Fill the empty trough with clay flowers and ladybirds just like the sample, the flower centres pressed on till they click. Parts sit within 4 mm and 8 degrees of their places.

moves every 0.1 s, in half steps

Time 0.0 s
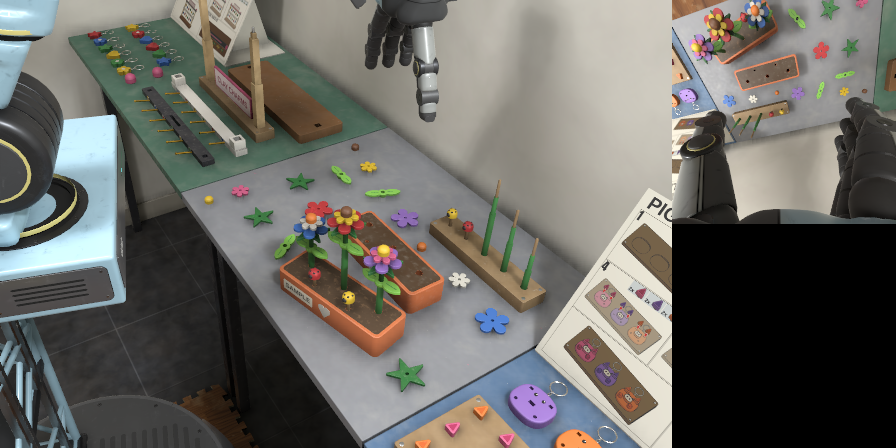C538 R526608485500600500475500597152t500408676i530590678m500590678r470590678e442482431

R500502500
Ri500503499r500503499
Ri500513494r500513494
Ri500520490r500520490
Ri500528483r500528483
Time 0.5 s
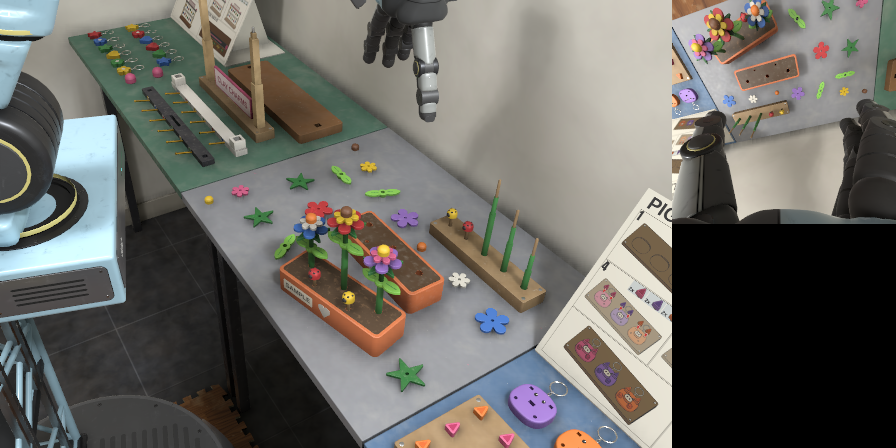C538 R526608485500600500475500597152t500408676i530602673m500590678r470602673e442482431

Ri500521485r500521485
Ri500511491r500511491
Ri500505496r500505496
hold
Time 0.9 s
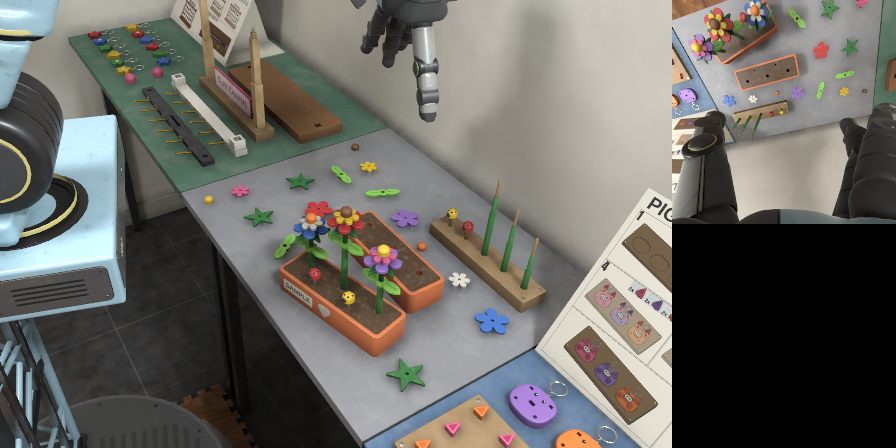C538 R526608485500600500475500597152t500407676i530619662m500590678r470619662e442482431

Ri500507494r500507494
R500500500500502500500t500504500m500497500
R502496499500506500500t500507500i500503497m500493500r500503497
R506502500500512500500t500510500m500490500
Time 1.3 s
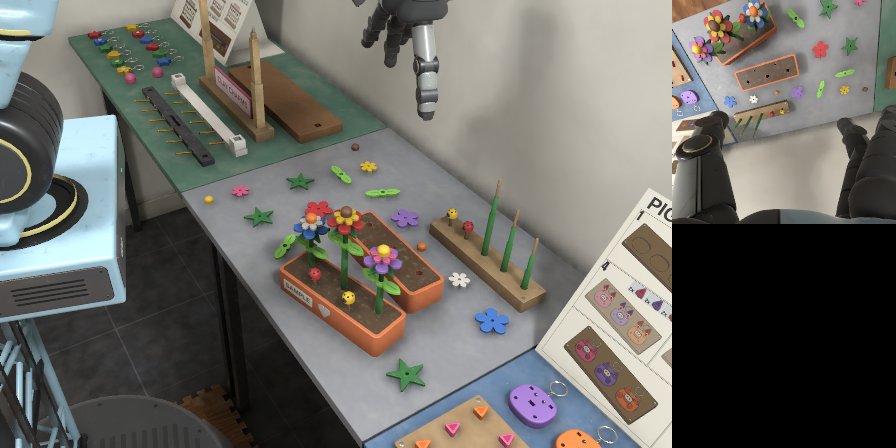C538 R526607485500600500478500597148t500413676i530624658m500584679r470624658e442482431

R511514503500520500500t500510499m500490499
R514528504500528500500t500510499m500490499
R516532504500532500500t500508500m500490500
R516534504500532500500t500506500m500490500
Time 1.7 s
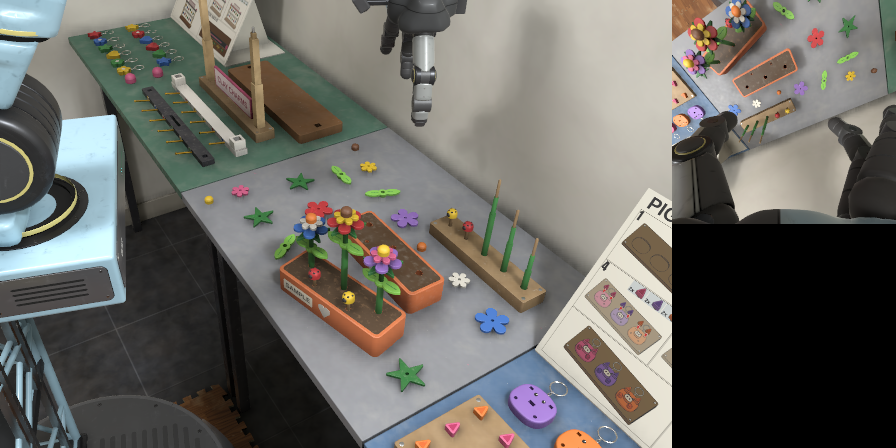C538 R529612486500600500498500600124t500424676i530625657m500571678r470625657e445484433

R516534504500532500500t500506500m500489500
R516534504500532500500t500507500m500489500
R515534502500534500500t500508500m500489500
R515534502500534500500t500508499m500489500
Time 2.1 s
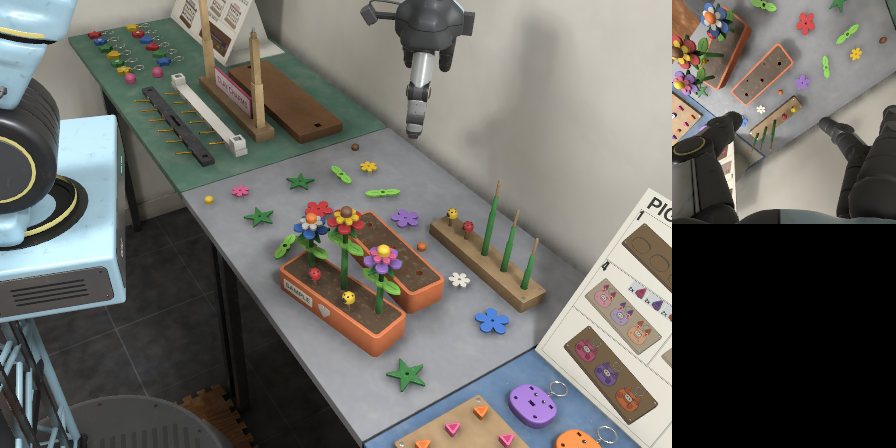C538 R533620487500600499523501597103t500432676i530625657m500558678r470625657e451487437

R516534506499532498500t500508500m500489500
R516534504499532498500t500508499m500488497
R514534504500532500500t500509500m500488492
R516534504502534499500t500510500m500489488
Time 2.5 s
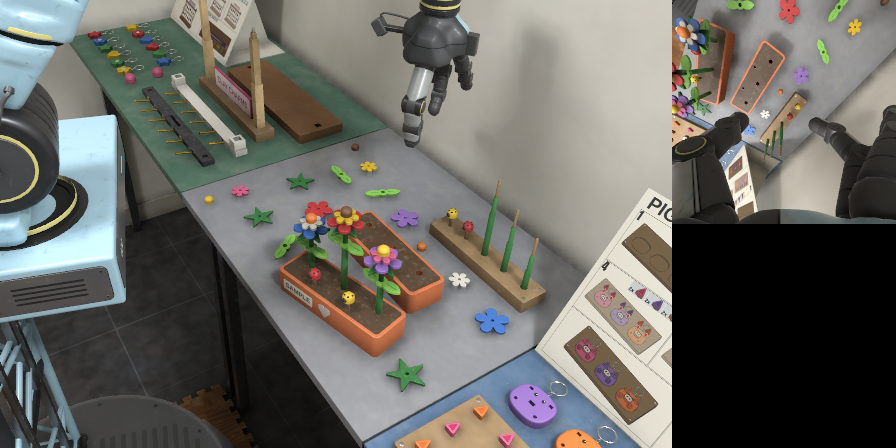C538 R536626488500600499546501589078t500441676i530625657m500542672r470625657e456490440

R516534506502534499500t500510500m500490485
R516534504500532500500t500509500m500490490
R516534504500532500500t500510495m500490495
R516534504499532498500t500511490m500491499
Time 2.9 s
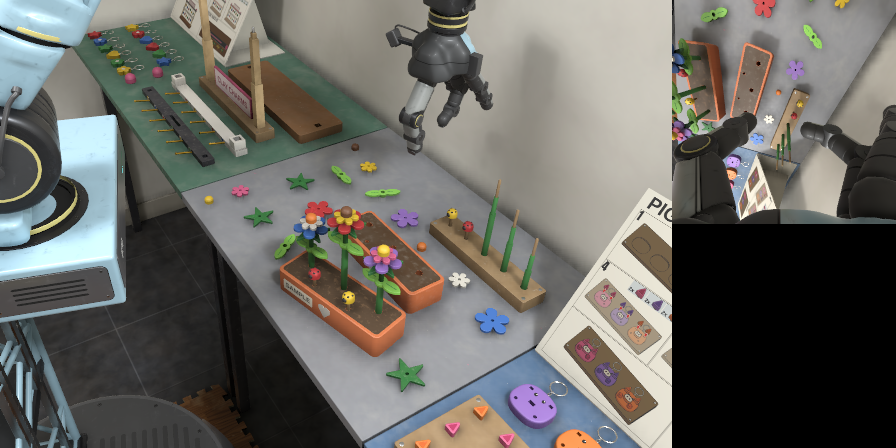C538 R540633489500600500567500575054t500453674i530625657m500530661r470625657e460494444

R514534504499532498500t500511485m500494499
R516534504500532500500t500510486
R518534503500534500500t500509491
R516534504500534500500t500508496m500499500
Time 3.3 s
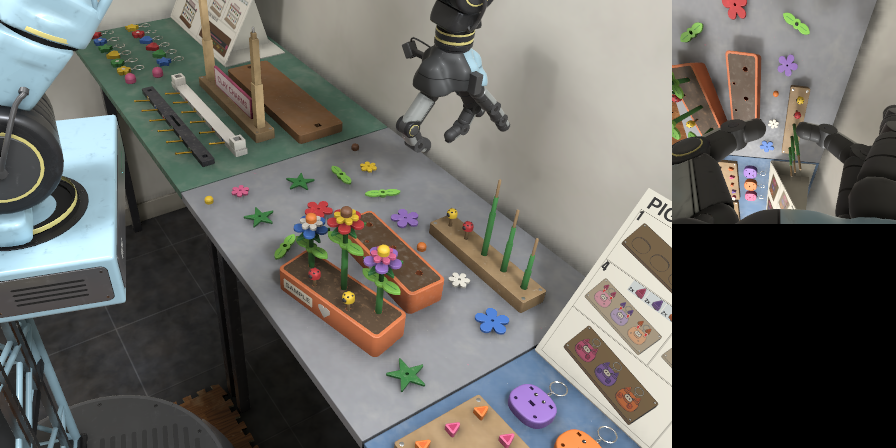C538 R543640489500600500583501556036t500466658i530625657m500525660r470625657e465498449

R514534504499532498500t500507499
R516534504499532498500t500506500
R516534504500532500500t500504501
R516534504500532500500
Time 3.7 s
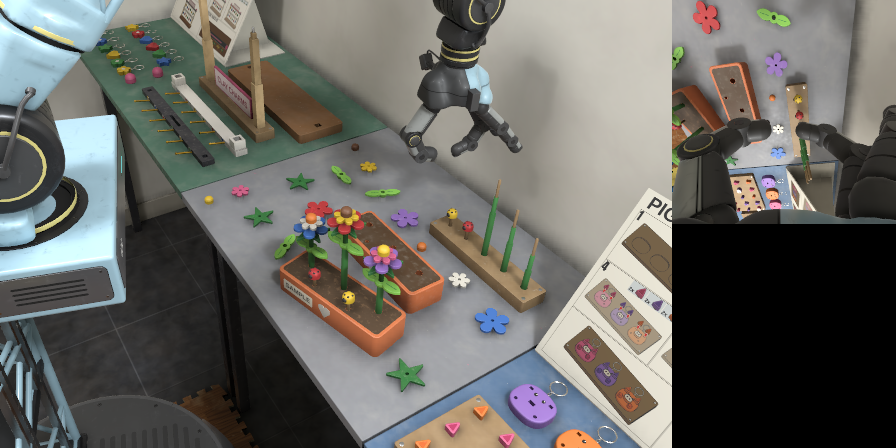C538 R546647490499600499594501534029t500473658i530625657m500525660r470625657e468502454

R516534504500532500500
R514534504502534499500
R516534504501534498500
R516534504499532498500
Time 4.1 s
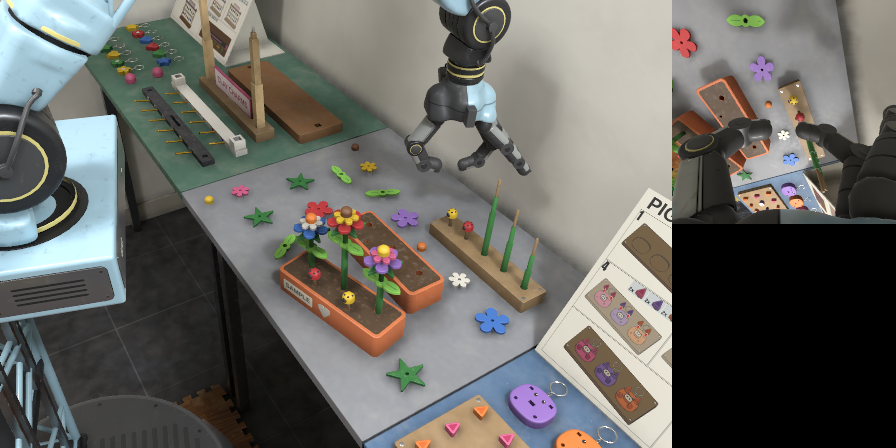C538 R549653491500600500599500512028t500473658i530625657m500525660r470625657e472507458

R516534504500532500500
R516538504500532500500
R515544502500532500500
R511548503500526500500
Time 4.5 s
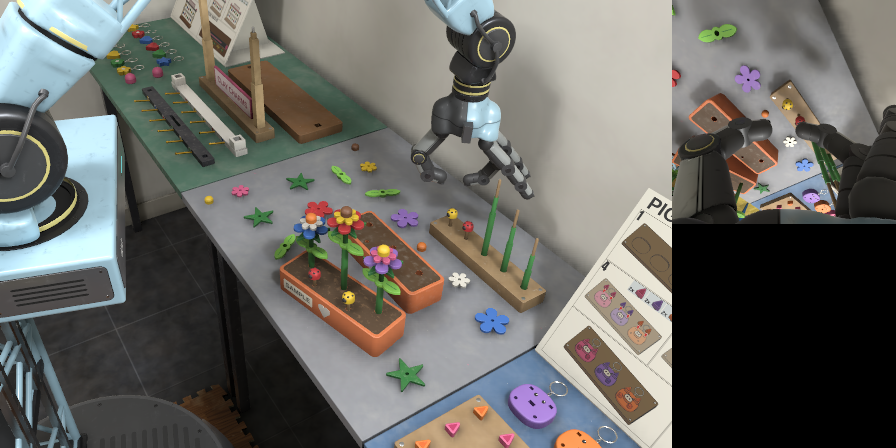C538 R553662492499600500599501486028t500473658i530625657m500525660r470625657e476512463

R509552503499520498500
R506544500499514498500
R502530501
R502518499
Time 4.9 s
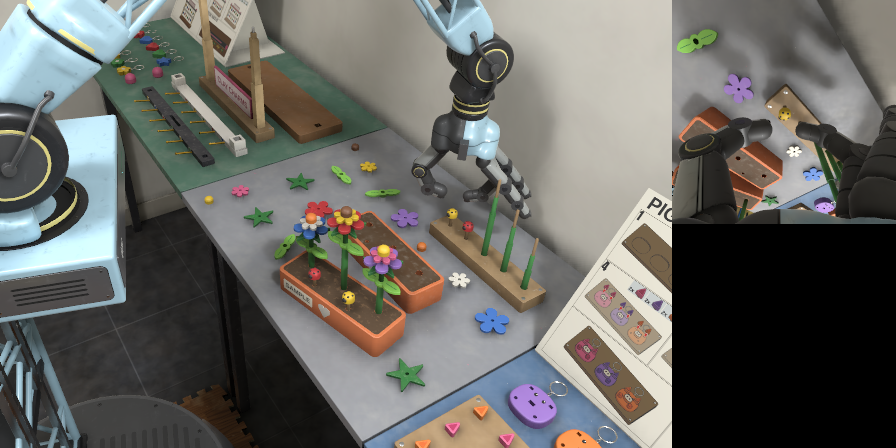C538 R554670492500600499597500478028t500473658i530625657m500525660r470625657e480518467

hold
hold
hold
R499510498
R501522498
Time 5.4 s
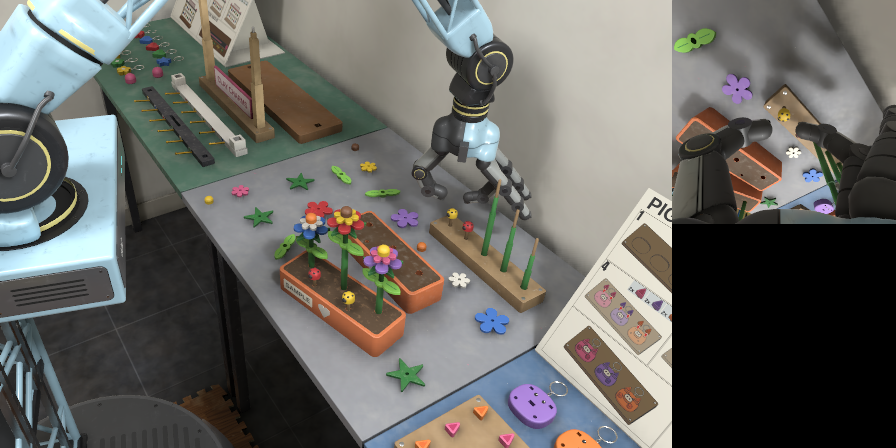C538 R554671492500600500598500478028t500473658i530625657m500525660r470625657e480519467

R501530498
R502532499
R500526500
R500518500m500499500
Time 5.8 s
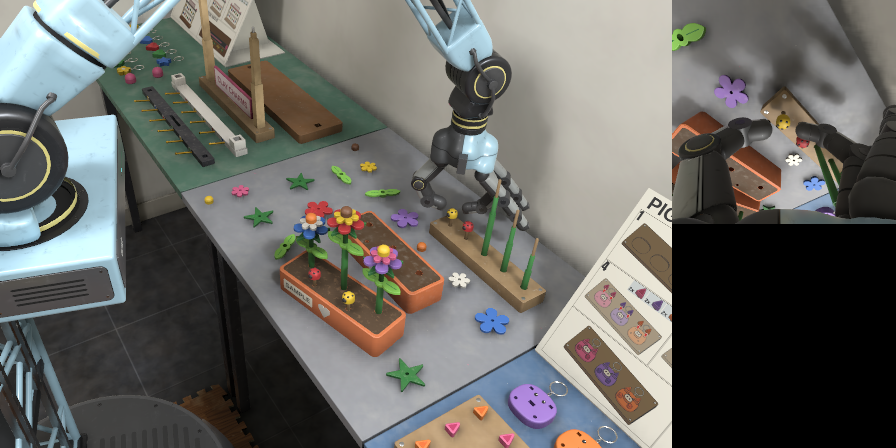C538 R555677492500600500598500478028t500473658i530625657m500525660r470625657e483522468

R500510500t500504500m500495500
R500506500
Rt500504500m500495500
Rt500504500m500495500
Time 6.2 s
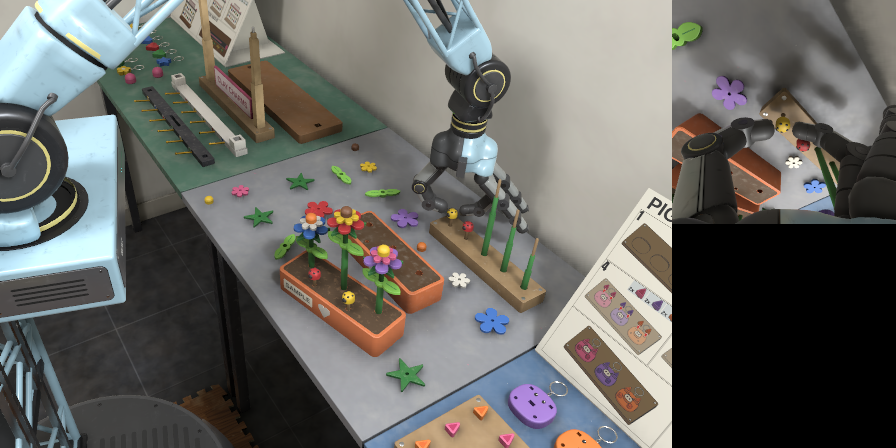C538 R555678492500600500598500478020t500476658i530625657m500520660r470625657e484523468

Rm500495500
Rt500504499m500495500
Rt500504499m500495500
Rt500504500m500495500
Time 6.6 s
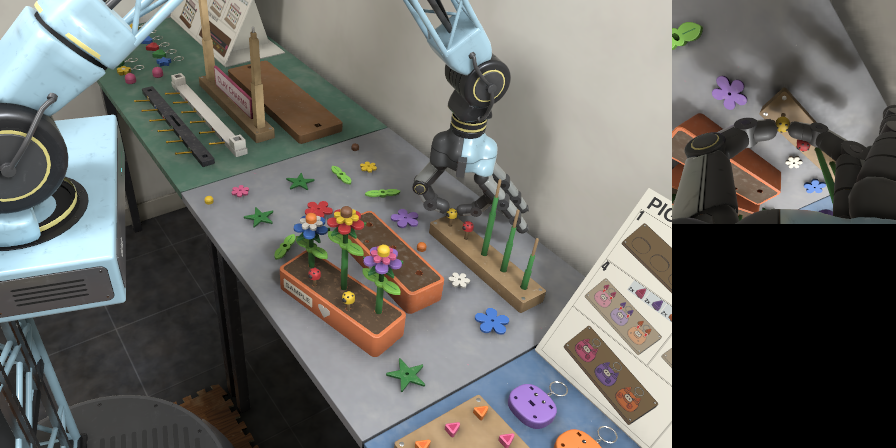C538 R555678492500600500598500478012t500480658i530625657m500515660r470625657e483523468

R499496498t500500499i500499501m500498498r500499501
R499488498t500502498i500495504m500495496r500495504
R500474500t500504497i500493506m500492495r500493506
R500458500i500492506m500493496r500492506
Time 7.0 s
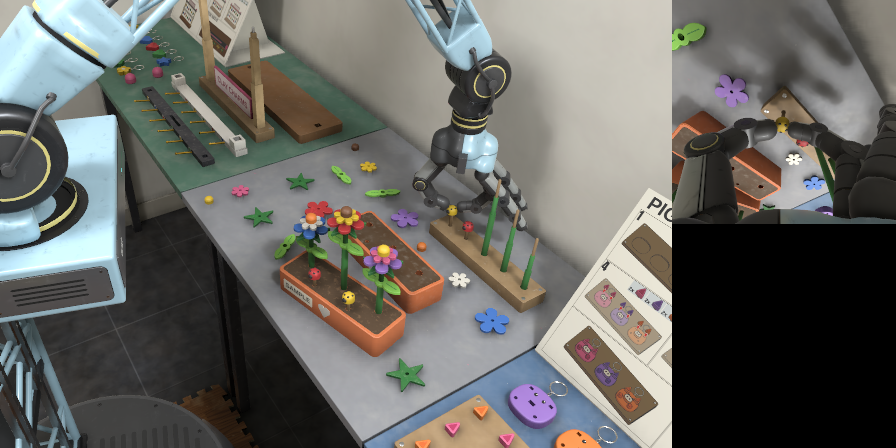C538 R554675492500600500598500478012t500479658i530621660m500515660r470621660e482521467

R500436500t500506497i500492506m500492496r500492506
R500418500i500492506r500492506
R501404502i500492505r500492505
R500398500i500492505r500492505
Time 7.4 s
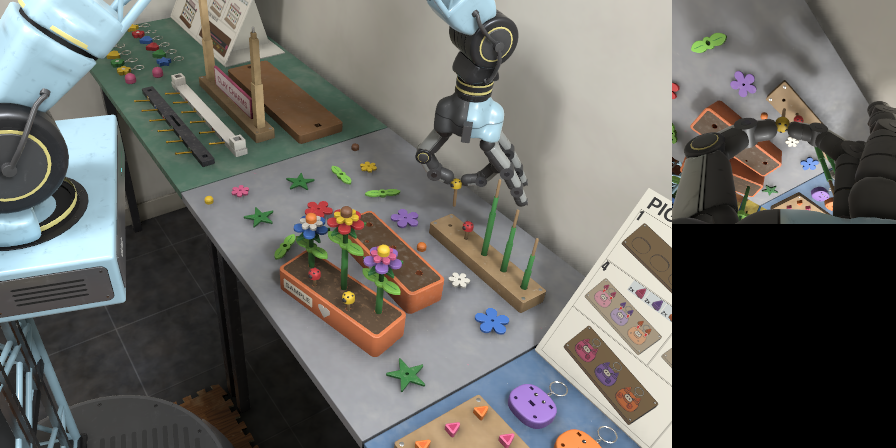C538 R554658492500600500598500478012t500479658i530611667m500515660r470611667e475512464

R496394495i500492505r500492505
R490398486i500492505r500492505
R471418465i500492505r500492505
R452442445i500492504r500492504
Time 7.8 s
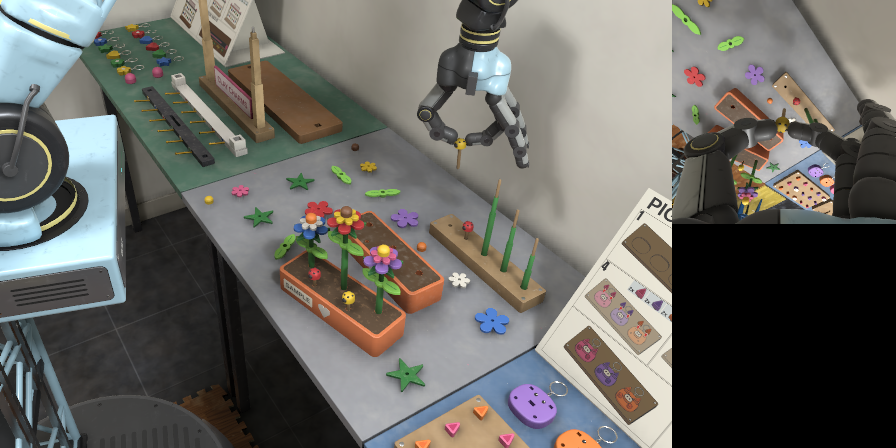C538 R552637489500600500598500478012t500479658i530601673m500515660r470601673e464500458

R437474429
R431500423
R430518421
R433526422
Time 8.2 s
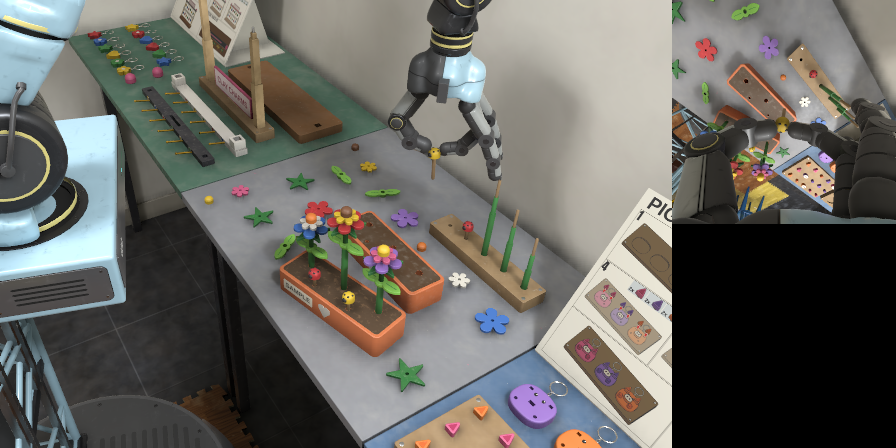C538 R538635473500600500598500478012t500479658i530596676m500515660r470596676e454491448

R437540427i500498501r500498501
R445558435
R459580452
R474592468
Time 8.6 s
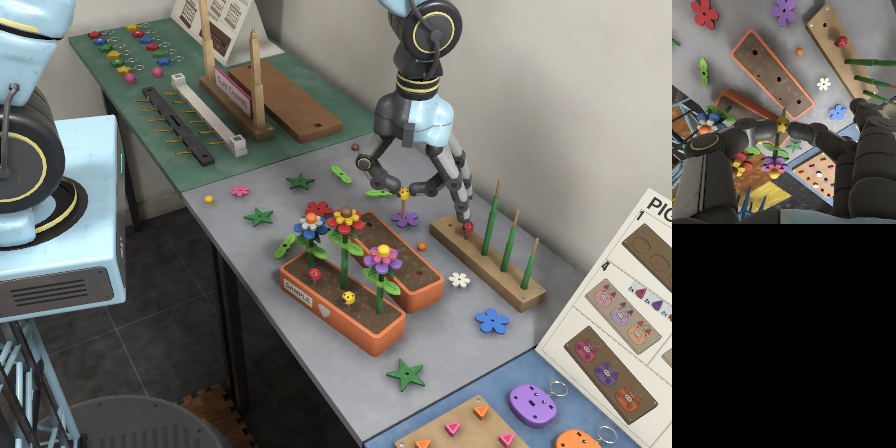C538 R527644460500600500598500478012t500479658i530595676m500515660r470595676e454490444

R488586487500500500500
R496572495
R498550499
R500532500
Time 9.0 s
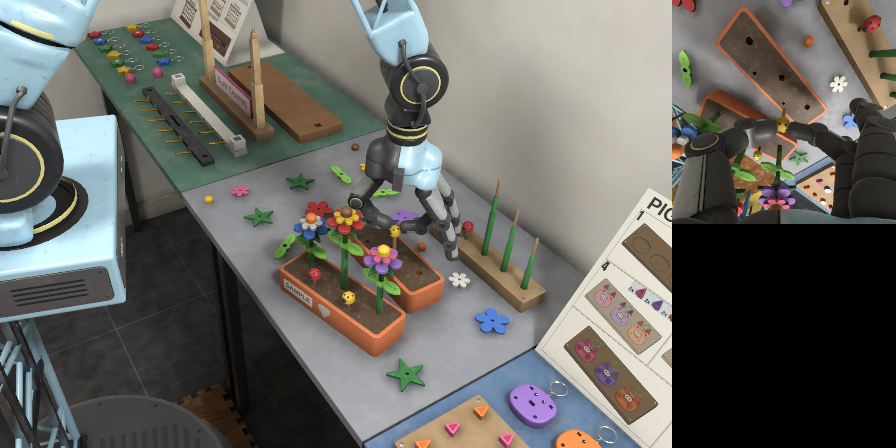C538 R524661457500600500598500478012t500479658i530594677m500515660r470594677e463496446

R500514500
hold
hold
R500506500499500504500
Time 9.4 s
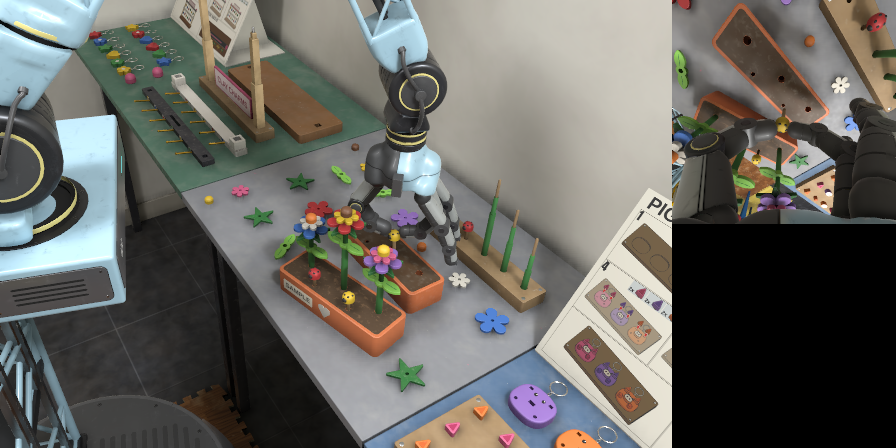C538 R524663457500600500598500478012t500479658i530594677m500515660r470594677e465497447

R502512501498500507500
R502514501498500509500
R500512500500500506500
R501512498
